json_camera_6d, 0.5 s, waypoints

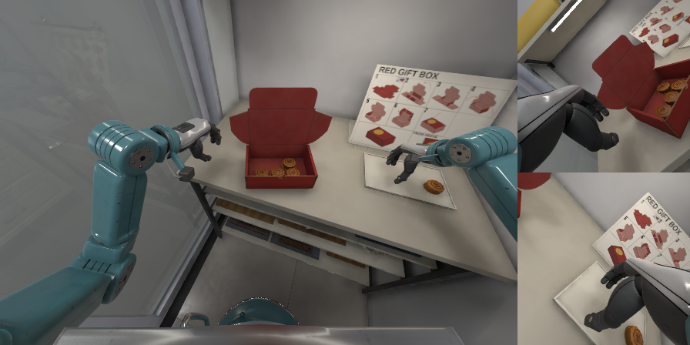R 440 -6 559, -1 64 77, 22 -75 62, 65, tips 15 7 124, 21 86 125, 4 87 125. L -130 -65 477, 14 32 94, -35 90 -26, 36, tips 15 -22 124, 21 -72 125, 4 -73 125. Base. Head 0 50. Camera 1305, 0 -64 -77
{"right": {"position": [0.440, -0.006, 0.559], "rotation": [-0.976, -0.174, 0.132, 0.218, -0.751, 0.624], "gripper": 0.065, "thumb": [0.015, 0.007, 0.124], "index": [0.021, 0.086, 0.125], "middle": [0.004, 0.087, 0.125]}, "left": {"position": [-0.130, -0.065, 0.477], "rotation": [0.925, 0.292, -0.242, -0.351, 0.900, -0.256], "gripper": 0.036, "thumb": [0.015, -0.022, 0.124], "index": [0.021, -0.072, 0.125], "middle": [0.004, -0.073, 0.125]}, "base": [0.000, 0.000, 0.000], "head": [-0.001, 0.881]}

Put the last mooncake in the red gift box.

{"right": {"position": [0.603, 0.022, 0.566], "rotation": [-0.690, -0.557, 0.462, 0.724, -0.529, 0.443], "gripper": 0.065, "thumb": [0.015, 0.007, 0.124], "index": [0.021, 0.087, 0.125], "middle": [0.004, 0.087, 0.125]}, "left": {"position": [-0.130, -0.065, 0.477], "rotation": [0.925, 0.292, -0.241, -0.351, 0.900, -0.257], "gripper": 0.036, "thumb": [0.015, -0.021, 0.124], "index": [0.021, -0.073, 0.125], "middle": [0.004, -0.073, 0.125]}, "base": [0.000, 0.000, 0.000], "head": [-0.001, 0.881]}
